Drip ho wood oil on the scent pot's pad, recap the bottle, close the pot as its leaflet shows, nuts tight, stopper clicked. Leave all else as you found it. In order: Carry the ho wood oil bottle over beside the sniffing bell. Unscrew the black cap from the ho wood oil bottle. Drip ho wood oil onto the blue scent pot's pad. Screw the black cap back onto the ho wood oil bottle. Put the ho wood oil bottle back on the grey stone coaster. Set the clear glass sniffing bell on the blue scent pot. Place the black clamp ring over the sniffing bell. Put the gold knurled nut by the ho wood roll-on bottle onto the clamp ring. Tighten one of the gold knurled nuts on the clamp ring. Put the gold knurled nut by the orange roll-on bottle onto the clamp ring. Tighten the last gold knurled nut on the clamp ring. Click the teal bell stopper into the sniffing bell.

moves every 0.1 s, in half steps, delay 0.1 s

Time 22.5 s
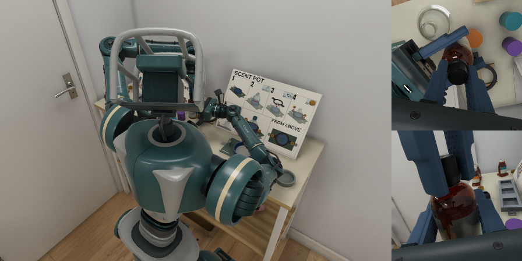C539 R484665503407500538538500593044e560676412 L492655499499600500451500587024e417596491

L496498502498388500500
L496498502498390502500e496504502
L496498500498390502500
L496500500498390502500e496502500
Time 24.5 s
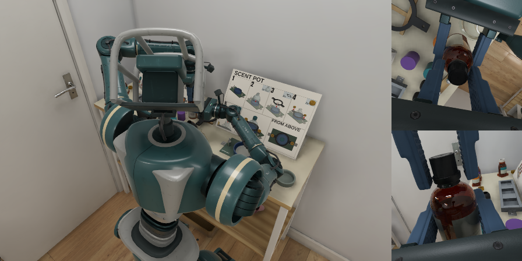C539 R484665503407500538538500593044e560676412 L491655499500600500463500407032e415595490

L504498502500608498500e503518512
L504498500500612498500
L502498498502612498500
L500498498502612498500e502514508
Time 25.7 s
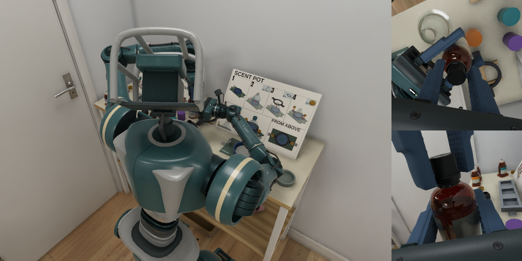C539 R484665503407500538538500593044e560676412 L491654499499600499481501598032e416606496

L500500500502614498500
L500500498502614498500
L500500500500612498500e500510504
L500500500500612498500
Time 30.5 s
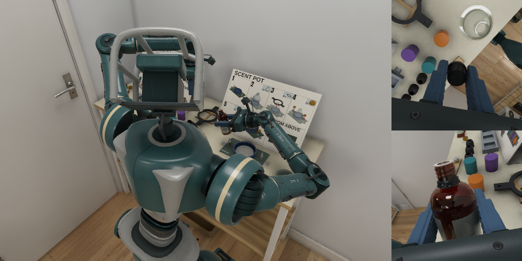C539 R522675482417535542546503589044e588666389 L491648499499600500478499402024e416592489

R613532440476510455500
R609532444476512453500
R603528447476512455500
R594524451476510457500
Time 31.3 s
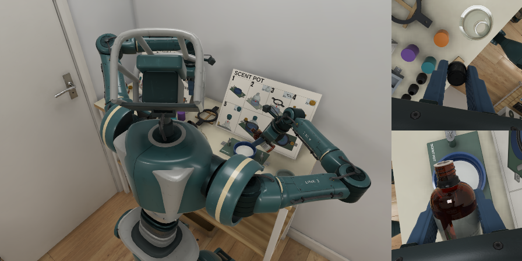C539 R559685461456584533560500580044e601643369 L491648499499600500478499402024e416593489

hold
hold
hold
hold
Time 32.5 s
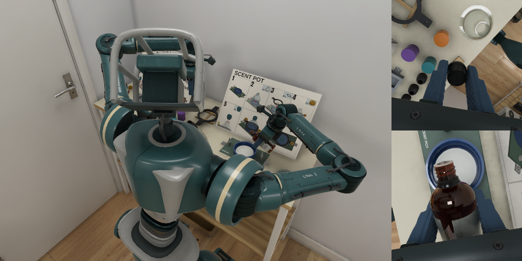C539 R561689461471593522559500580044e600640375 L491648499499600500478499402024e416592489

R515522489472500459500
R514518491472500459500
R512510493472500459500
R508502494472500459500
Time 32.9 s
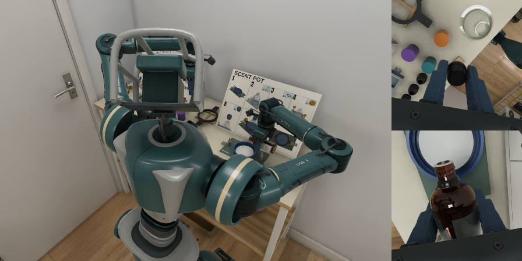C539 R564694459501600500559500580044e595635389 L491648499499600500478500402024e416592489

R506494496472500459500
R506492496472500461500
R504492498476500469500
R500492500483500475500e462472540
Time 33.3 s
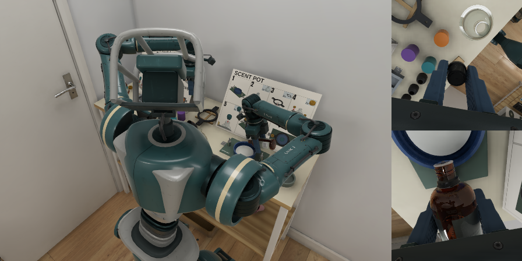C539 R565693457530593478559500580044e586630403 L491648499499600500478499402024e416592489

R500492500489500483500e469472530
R500494500491500488500e479484519
hold
hold
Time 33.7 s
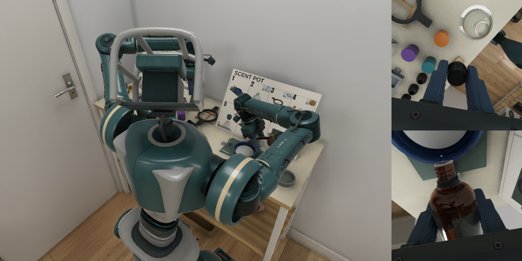C539 R565692457540587470560500580044e580625410 L491648499499600500478499402024e416592489

hold
hold
hold
hold
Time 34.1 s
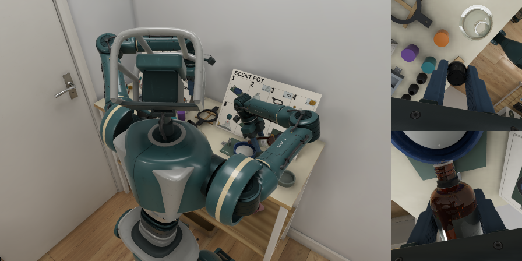C539 R565692457540587470560500580044e579625411 L491648499499600500478499402024e416592489

hold
hold
hold
hold
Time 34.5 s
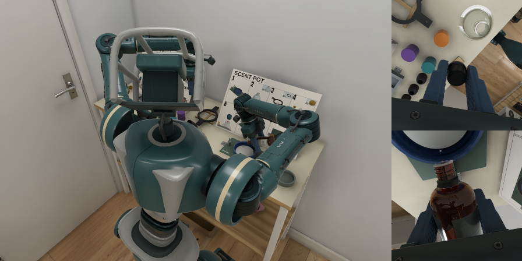C539 R565692457540587471560500580044e579625411 L491648499499600500478499402024e416592489

hold
hold
hold
hold
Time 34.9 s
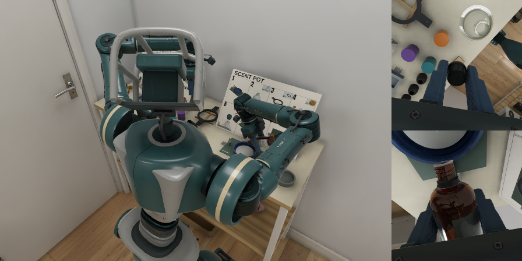C539 R565692457540587470560500580044e579625411 L491648499499600500478499402024e416592489

hold
hold
hold
hold
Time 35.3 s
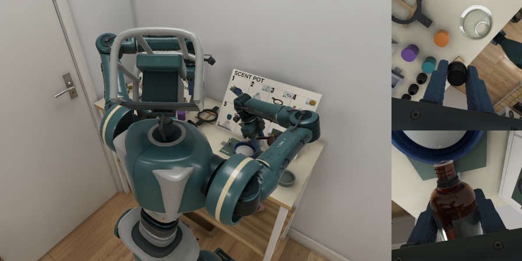C539 R565692457540587470560500580044e579625411 L491648499499600500478499402024e416592489

hold
hold
hold
hold
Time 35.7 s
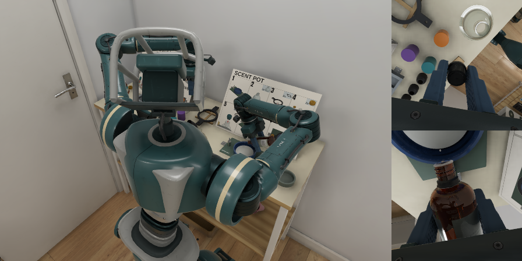C539 R565692457540587470560500580044e579625411 L491648499499600500478499402024e416592489

hold
hold
hold
hold
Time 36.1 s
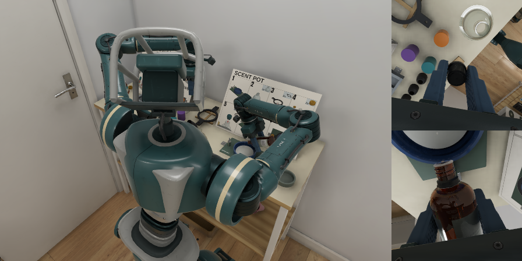C539 R565692457540587470560500580044e579625411 L491648499499600500478499402024e416592489

hold
hold
hold
hold
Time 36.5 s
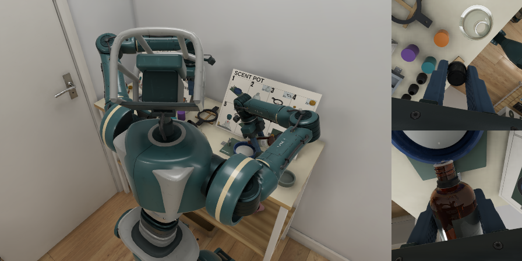C539 R565692457540587471560500580044e579625411 L491648499499600500478499402024e416592489

hold
hold
hold
hold
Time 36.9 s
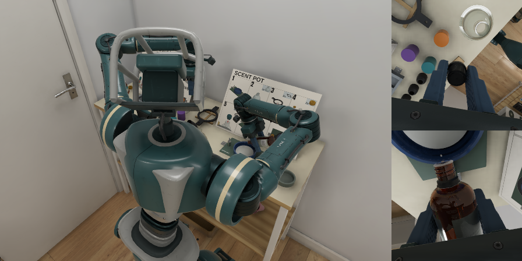C539 R565692457540587471560500580044e579625411 L491648499499600500478499402024e416592489

hold
hold
hold
hold
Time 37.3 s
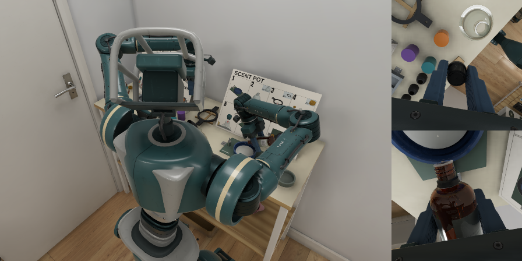C539 R565692457540587471560500580044e579625411 L491648499499600500478499402024e416592489

hold
hold
hold
hold
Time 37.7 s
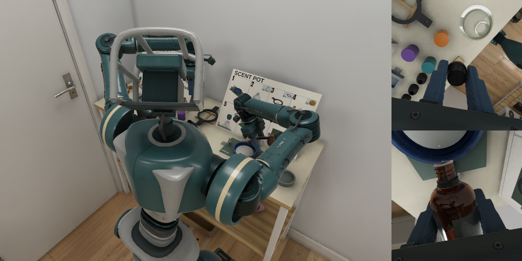C539 R565692457540587471560500580044e579625411 L491648499499600500478499402024e416592489

hold
hold
hold
hold
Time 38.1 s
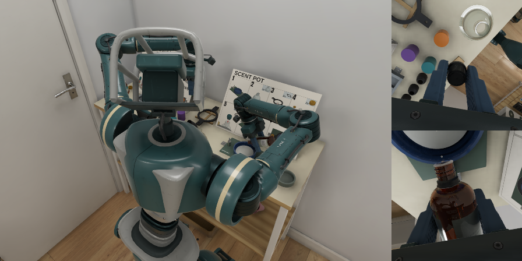C539 R565692457540587471560500580044e579625411 L491648499499600500478499402024e416592489

hold
hold
hold
hold
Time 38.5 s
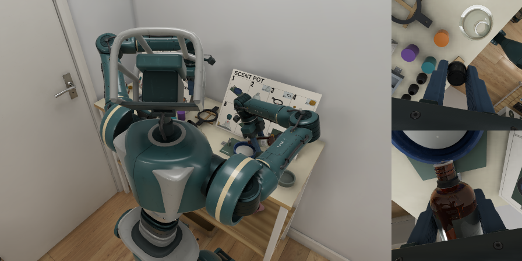C539 R565692457540587471560500580044e579625411 L491648499499600500478499402024e416592489

hold
hold
hold
hold
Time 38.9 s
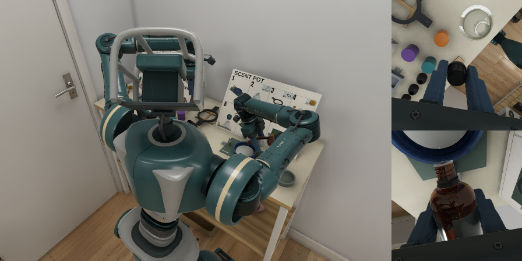C539 R565692457540587471560500580044e579625411 L491648499499600500478499402024e416592489

R500500500502500504500
R500502500506500510500
R500504498511500515500
R498506500515500521500
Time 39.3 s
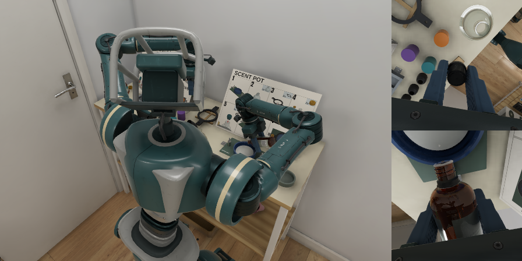C539 R565692457536589474559500580044e581625409 L491648499499600500478499402024e416592489

R496508502521500529500
R494506502526500535500
R494504502528500539500
R492500504528500541500
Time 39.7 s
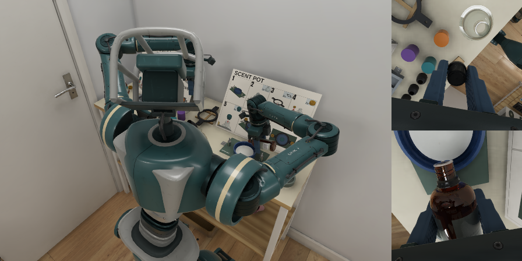C539 R564694458514599490559499581044e589628399 L491648499499600500478499402024e416592489

R490490506528500541500
R486482509528500541500
R485476511528500541500
R485474511528500541500e519520445
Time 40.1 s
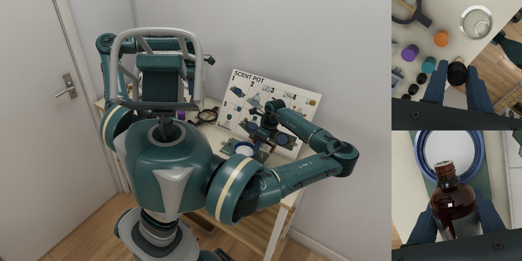C539 R562692460483598513559500580044e597634384 L491648499499600500478499402024e416592489

R485470511528500541500
R477468515528498541500
R449470529526494541500
R418472544524492543500
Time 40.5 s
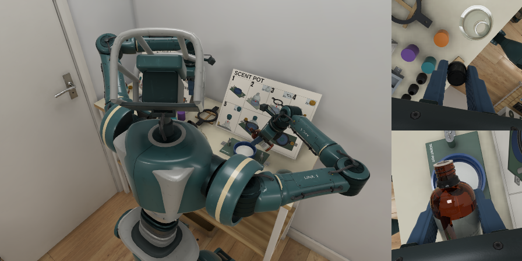C539 R557685463455583533558500581044e601639373 L491648499499600500478499402024e416592489

R393470557526488549500
R381468562529486551500
R375464564529486551500
R371460566527488551500
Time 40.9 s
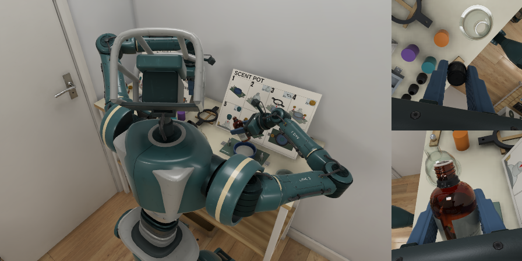C539 R533678476426553541550503587044e597652380 L491648499499600500478500402024e416592489

R371462566524488549500
R369462567524488543500
R377464564520492537500
R385468560515494529500
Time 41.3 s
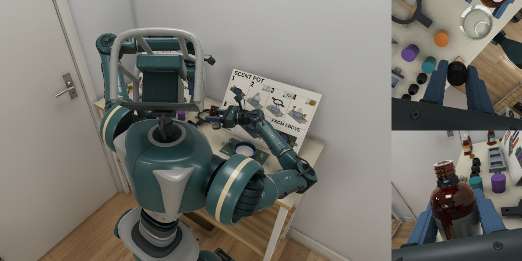C539 R505670491410516540541501591044e582669396 L491648499499600500478500402024e416592489

R397474555513496521500
R412478544509496514500
R447488525
hold
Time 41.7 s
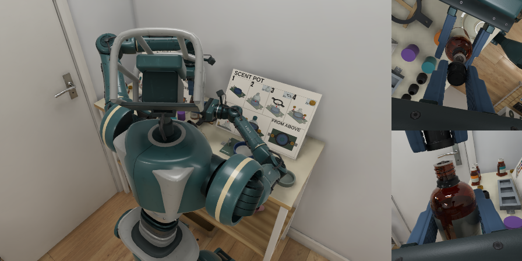C539 R485665503407499537537500593044e563675411 L491648499499600500478499402024e416592489

hold
R500500498500500500500
R498500500 L500502500
L502510500
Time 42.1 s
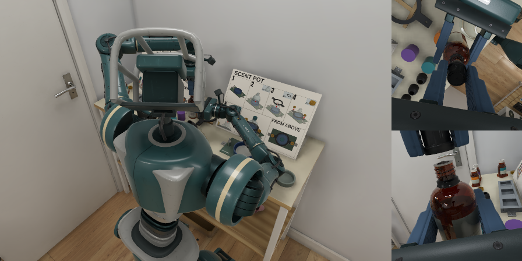C539 R484665503407500538538500593044e561675412 L491648499499600500478499402024e416592489

L502520500
L500522500
L500518500
L500512500
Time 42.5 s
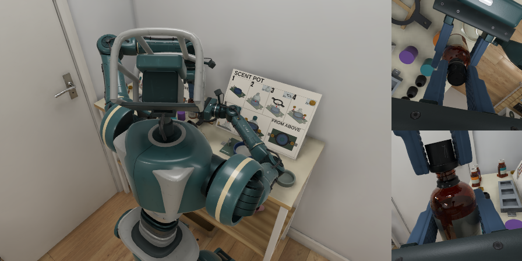C539 R484665503407500538538500593044e561675412 L491652499499600500478499402024e417594490

L500508500500506500500
L500504500500548498500
L500500500502592498500e496514508
L500500500502610498500
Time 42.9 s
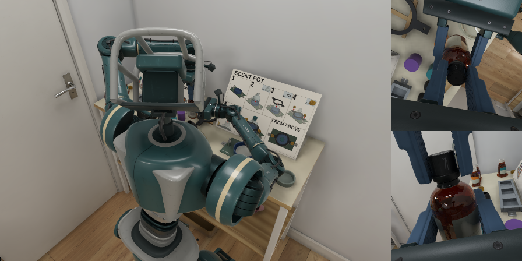C539 R484665503407500538538500593044e561675412 L491653499499600500454500411024e416595491

L500500500500612498500
L500500502500612498500e498518510
L500500502500614498500
L500500500500614496500e498516508
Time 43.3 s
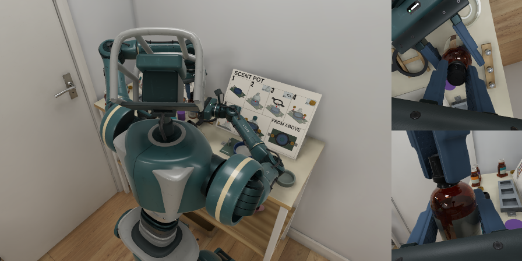C539 R484665503407500538538500593044e561675412 L491653499499600500403499478024e416599493

L500500500500612496500
L500500502502614498500
L500500502502614498500e500514506
L500500500500614496500
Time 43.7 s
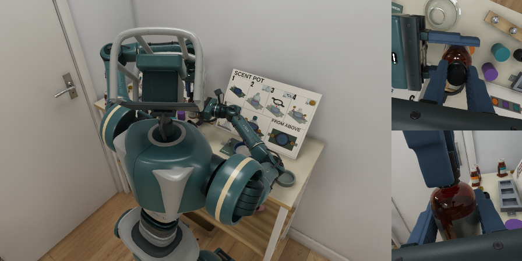C539 R484665503407500538538500593044e561675412 L491653499499600500420499561024e416604495

L500498500500614496500
L502500500502612498500e502512506
L502500502502614498500
L500500500500616498500e500510504
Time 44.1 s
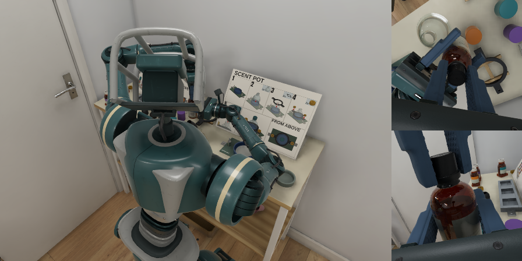C539 R484665503407500538538500593044e561675412 L491653499499600500495500600024e416607496

L500500500500612496500
L500500500500612496500
L500498500500614498500e502510504
L500500500500616498500
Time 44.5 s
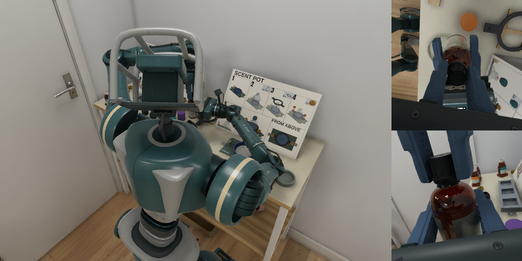C539 R484665503407500538538500593044e561675412 L491654499499600500573501568024e416610498

L500500500500614498500
L500500500500612498500e502510504
L500500500500614498500
L500500500500614498500
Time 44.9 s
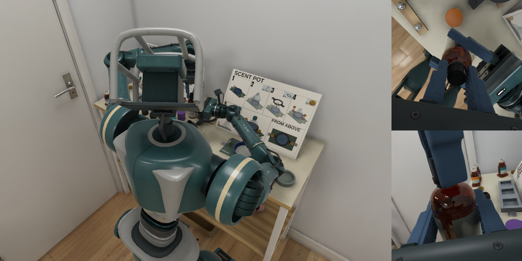C539 R484665503407500538538500593044e561675412 L491654499499600500599501487024e417612499

L500500500500614498500e500512504
L500498500500612498500
L500498500500606498500e500506502
L500500500500566498500
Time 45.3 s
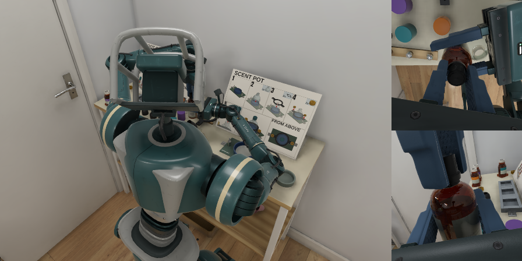C539 R484664503407500538538500593044e561675412 L492654499499600500554500416024e417615500

L498500500500522500500
hold
hold
L500498500500500500510
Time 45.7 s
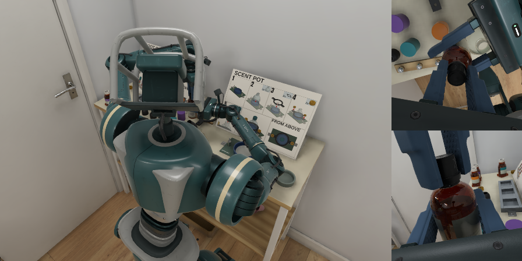C539 R484665503407500538538500593044e561675412 L492654499500600500537500407024e417616500

L500498500500500500507
hold
L500500500
L500500500500492500500
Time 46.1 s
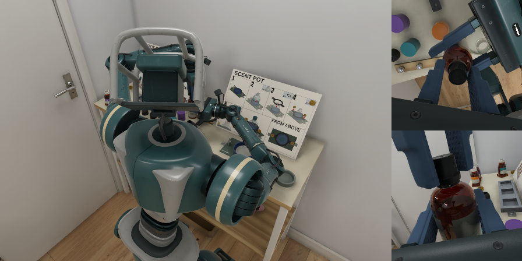C539 R484665503407500538538500593044e561675412 L491654499500600500537500407031e417616500

L500500500500456502500
L500500500498416502500
L500500500498398502500e498488496
L500500500500396502500
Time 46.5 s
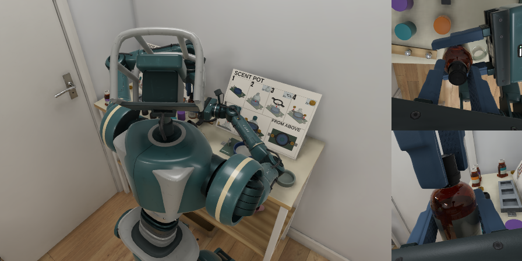C539 R484665503407500538538500593044e561675412 L491654499499600499573500432031e417615500

L500500498500396502500
L500500498500396502500e498488496
L500500500500394502500
L502498500500394502500e498484494
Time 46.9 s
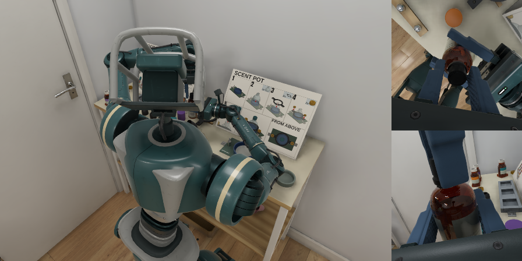C539 R484665503407500538538500593044e561675412 L491654499500600500600500506031e417613499

L500500500498394502500
L500500500498394502500
L500500500500394502500e500488496
L500500500500394502500
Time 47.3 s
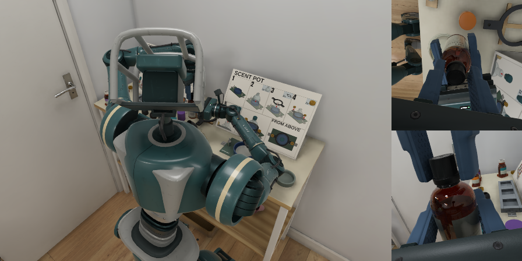C539 R484665503407500538538500593044e561675412 L491654499500600500565501576031e416610498

L500498498498396502500e498486494
L500500500498396502500
L502500500500394502500
L500500500500396502500e500484494
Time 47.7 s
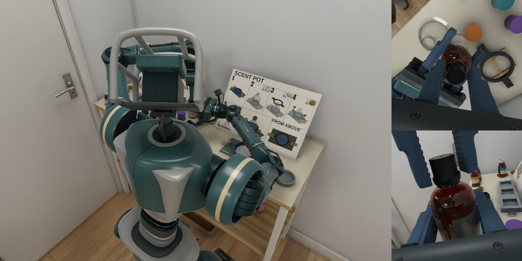C539 R484665503407500538538500593044e561675412 L492654499499600500490500599031e416607497

L500498500498394502500
L500498500498394502500
L500500500500396502500e500484492
L500500500500394502500
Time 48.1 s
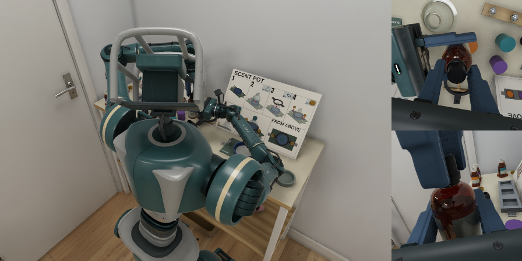C539 R484665503407500538538500593044e561675412 L491653499499600500420500561031e416605496

L500498498500396502500
L500500500498402502484e500484492
L500502500498442500500
L500500500500480500500
